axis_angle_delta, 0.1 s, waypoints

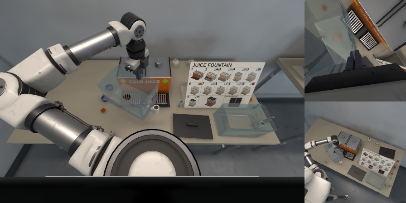R 646 62 299, 0 0 -100, 87 -50 0, 3. Base. Head 0 58. Camera 239 0 725, 53 0 -85, 0 -100 0

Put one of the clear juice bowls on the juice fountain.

position: 4.5 0.1 5.8; rotation: -0.01 0.01 -1.00 20.0; gripper: 0.0
base: 0.0 0.0 0.0
head: 0.5 -0.9
